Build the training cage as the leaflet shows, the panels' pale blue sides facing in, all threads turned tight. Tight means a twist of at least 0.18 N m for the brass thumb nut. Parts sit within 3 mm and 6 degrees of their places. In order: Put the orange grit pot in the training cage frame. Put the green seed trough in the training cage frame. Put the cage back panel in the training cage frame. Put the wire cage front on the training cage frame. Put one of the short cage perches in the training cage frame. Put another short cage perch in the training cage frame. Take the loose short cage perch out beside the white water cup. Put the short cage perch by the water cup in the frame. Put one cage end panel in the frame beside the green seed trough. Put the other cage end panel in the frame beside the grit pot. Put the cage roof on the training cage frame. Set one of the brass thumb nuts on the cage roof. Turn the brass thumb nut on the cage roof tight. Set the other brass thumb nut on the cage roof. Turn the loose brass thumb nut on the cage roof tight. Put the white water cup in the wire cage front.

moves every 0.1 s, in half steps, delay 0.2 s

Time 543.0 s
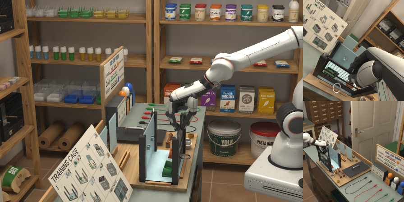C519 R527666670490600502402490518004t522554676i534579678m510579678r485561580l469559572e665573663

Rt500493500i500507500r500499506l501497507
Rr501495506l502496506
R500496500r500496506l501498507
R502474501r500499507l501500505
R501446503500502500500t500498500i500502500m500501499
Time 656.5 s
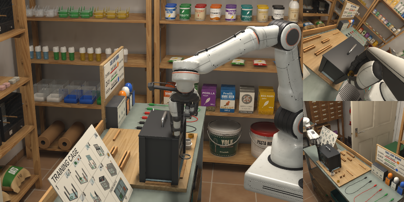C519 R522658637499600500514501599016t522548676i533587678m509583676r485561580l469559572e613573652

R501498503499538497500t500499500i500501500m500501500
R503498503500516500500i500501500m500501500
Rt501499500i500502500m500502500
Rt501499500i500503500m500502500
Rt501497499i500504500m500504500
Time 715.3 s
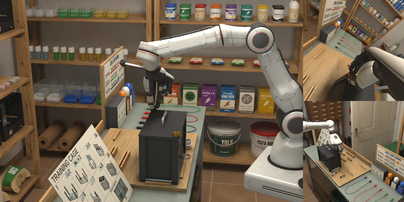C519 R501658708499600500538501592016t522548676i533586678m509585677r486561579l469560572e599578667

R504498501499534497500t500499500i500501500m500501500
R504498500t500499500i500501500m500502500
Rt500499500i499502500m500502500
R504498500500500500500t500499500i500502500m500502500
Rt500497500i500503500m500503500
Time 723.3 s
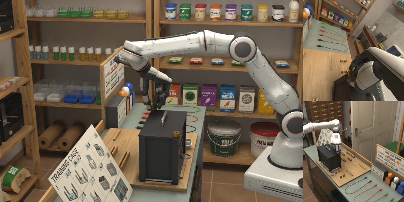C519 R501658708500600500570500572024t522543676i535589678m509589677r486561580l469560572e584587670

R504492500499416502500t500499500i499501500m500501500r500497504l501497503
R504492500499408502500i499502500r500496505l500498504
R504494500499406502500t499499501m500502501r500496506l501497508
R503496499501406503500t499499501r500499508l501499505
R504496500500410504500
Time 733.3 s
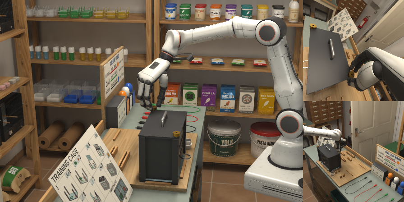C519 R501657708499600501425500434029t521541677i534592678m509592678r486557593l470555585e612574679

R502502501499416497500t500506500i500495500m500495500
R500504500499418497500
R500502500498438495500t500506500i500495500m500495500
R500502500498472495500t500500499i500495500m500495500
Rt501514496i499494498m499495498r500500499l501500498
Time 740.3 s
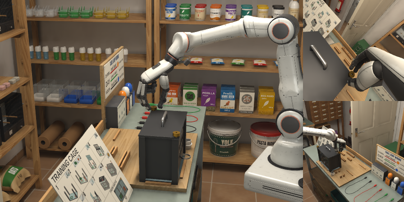C519 R501658708501600500403501475029t521541677i533592678m509592678r486557594l470555585e622571672

R501500503498420499500
R501500503496416499500
R501500503497414497500
R501502503499416497500t500504500i500497500m500495500
R500502500499418497500t500505500i500496500m500494500
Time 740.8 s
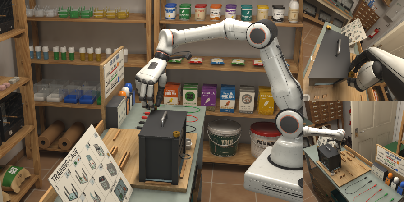C519 R501657708499600500446500416029t521541677i533592678m509592678r486557594l470555585e605577684

R501502498497430497500t500505500i500496500m500494499
R500502500498462495500t500500499i500495500m500494499
Rt500499500i500495500m500499500
R504500500t501510498i499497499m500496499r500500499l500500499
Rt502527492i498491496m499490495r500500496l501501497
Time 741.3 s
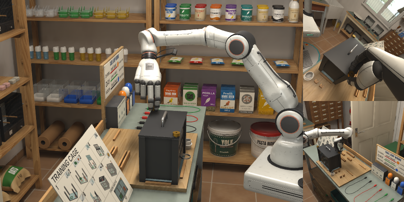C519 R501658708499600500500500400021t521544677i534587678m509585678r486557594l470555585e587590692

R504500501500504500500t503532489i498488495m499487494l501501496
R503498499500512500500t504534487i498486495m499485493r500500496l501501496
R503498499500526500500t505536485i497484494m499483492r500500496l501501496
R505498498500550500500t505538484i497483494m499482491r500500496
R505498498500570500500r500501496l500501497
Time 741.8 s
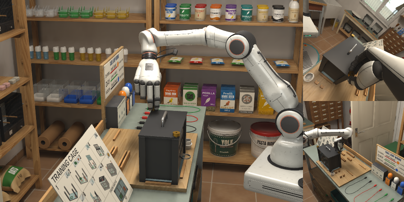C519 R501658708500600500493500400015t521548676i534585677m508584677r486557589l470556580e587590692

R503498497499580502500r500501496l500501497
R504498495500584504500r500501496l500501497
R504498495500584504500r499501496l500501497
R504498495501580503500
R502498494501576503500t504537485r499502498l500501498
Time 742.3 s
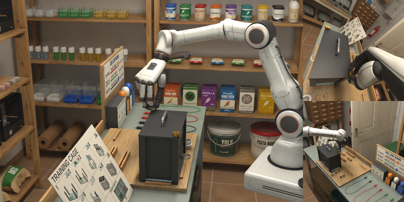C519 R501658708501600499431501427014t522548676i534584677m507584677r486558583l470558575e604578685

R502498494501570503500
R501498496501564503500
R501498496501558503500r500502499
R503498497504552501500
R501498496504548501500
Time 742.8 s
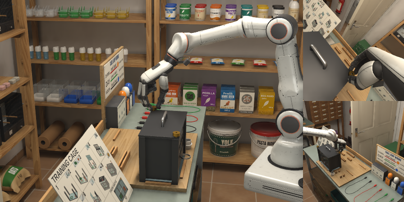C519 R501658708501600498401501486014t522548676i534585677m507584677r486560580l469559573e621571673

R501498496502546501500
R503498499502544501500
R503498499502542501500
R501498496502542501500
R501498498500544500500t503536485i496483493
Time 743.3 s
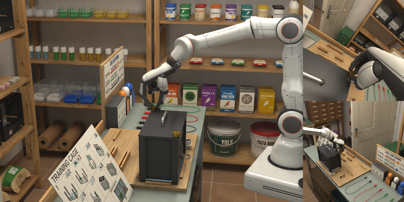C519 R501659708501600499405501530014t522549676i534585677m507584677r486561580l469559572e628570668

R503500499500548500500
R501498498503552499500
R501498498503554499500
R500498500503556499500
R502498501501558498500
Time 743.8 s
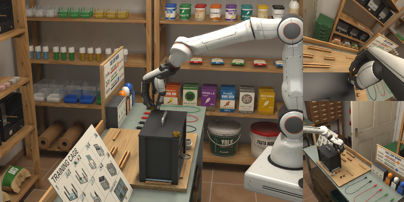C519 R501659708500600499427501568015t521549676i533585677m507584677r486561580l469559572e628569667

R502498501501558498500
R502498501501558498500
R502498501501556498500
R502498501501556498500t504532487i498484494m501483492r500501499
R503498499501556498500t504526491i498487496m501485494l500500499
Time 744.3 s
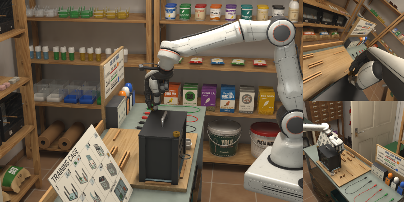C519 R501659708500600499473501596015t520549676i533585677m507585677r486561580l469559572e617571667

R504498501501556498500t506529489i497486495m500483492
R504498501500558500500t508533487i496485494m499480490
R504500500498558499500t510536486i496484494m499478490l501500500
R504500500499558497500
R504500500499558497500t513536486
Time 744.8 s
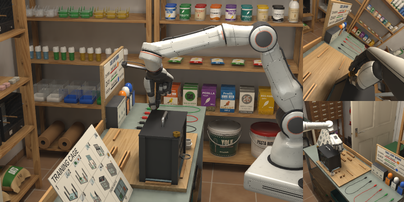C519 R501658708499600500526500596015t515549675i534583677m509587678r486562579l468559571e601577667

R504502500498558499500t515536485m497477489l500500501
R504502500498550499500
R503510499499528497500t510527488i498489495m498483491
hold
hold
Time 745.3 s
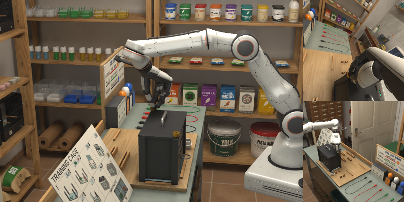C519 R501657708499600500569500573001t514558673i533580676m507581676r486562579l468559572e586585669

R504502500i497489496
R504498500t510521491i498492497m500489494r500499502l501499502
R504496500t509504499i499501500m501499498r500497505l502497504
Rt508487503i500510502m501508501r500495509l502496508
Rt507482504i500512503m501510502r500498507l501498506
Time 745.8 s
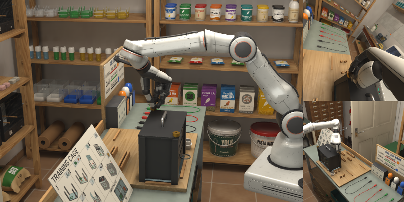C519 R501657708500600500570500572001t514558672i533580676m508582676r486561581l469559573e584587670

Rt503481504i501512502m500509502r500499504l500499504
Rt501489502i501505501m500504501r500500503l500500502
Rt500498500i500501500r500500503l501500503
R502498501500490500500t499501500m500501500r500500503
R501498503500468500500r500500503l501500502
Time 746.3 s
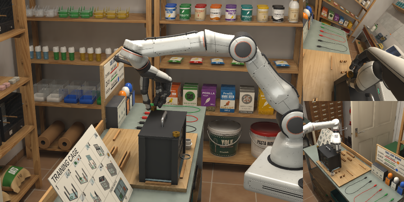C519 R501657708500600500570500572033t522538677i534593678m509592678r486557590l469555581e584587670

R502500501499452502500l500500502
R504500500499444502500
R504502500500446500500
R504504500500456500500
R503504499499470502500t500506500i500495500m500495500
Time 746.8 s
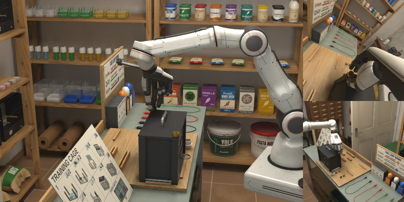C519 R501658708501600499539500592032t522540677i533593678m509593678r486557593l470555585e593581668

hold
R504500501t500505500i500495500m500495500
R504500501502500501500t500505500m500495500
Rt500506498i500496499m500497499
Rt502521493i499490497m500492496r500500497l501501497
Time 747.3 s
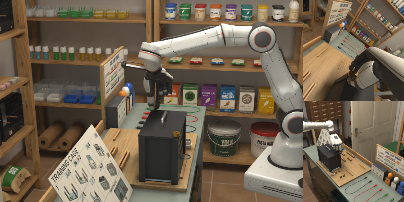C519 R501659708500600499522501598022t522545677i534588678m509587678r486557593l470555585e600577667

Rt503531488i498485494m499487493r500500496l501501496
Rt502523492i498488496m499491496r500500496
Rt503525491i497487495m499490495r500500496l501501496
Rt504529489i497485495m500488495r500500496
Rt505533487i497483494m500486494r499501496l500501497
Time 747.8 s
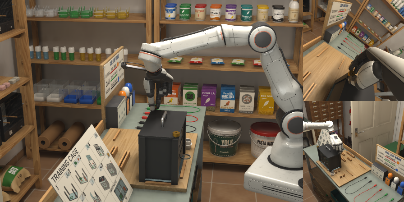C519 R501659707500600500522500598017t521548676i534587678m508585677r486557589l470556581e600577667

Rt505537484i497481493m500484492r499501496l500501497
Rr500501496l500501497
Rm499484493r500501496l500501497
Rr500501497l500501497
R503496503500506500500
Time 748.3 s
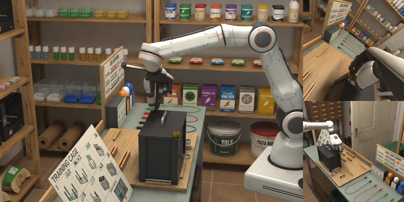C519 R501659707501600500522500598016t521549676i534587678m509585677r486558583l470558575e600577667

R503496503500514500500t506536485r499502498
R503496503499526502500
R503496503499536502500
R503496503500540500500
R502496501498542499500
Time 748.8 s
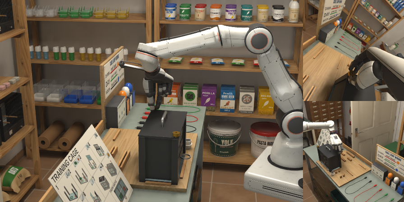C519 R501659708500600500535500594016t519548676i534586677m509586677r485560580l469559573e597578667

R503496503498542499500t511537484m499482491r500501499
R503496503500542500500
R503496503500534500500
Rt514536485
hold
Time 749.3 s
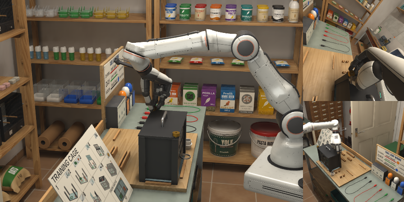C519 R501659707500600500567500574014t516550675i535585677m509586677r486561579l469559572e586585669

hold
hold
R504496501500502500500t505519494i497491497m500491496
R504494501t499500500i500499500m500499500
Rt500499500i500501500m500501500
Rt500499500i500502500m500501500
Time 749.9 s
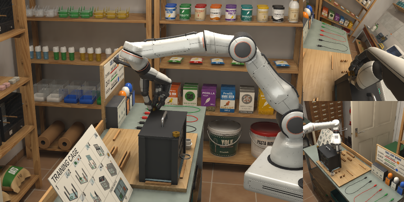C519 R500659708500600500570500572015t520549676i535585677m509586677r486561579l469559572e584587670

R504496501t501499499m500502499
Rt500499500i500502500m500502500
Rt500497500i500504500m500504500
R504498501500496500500i500502500m500502500
R504498500500476500500t500498500m500500499r500499501l500499501
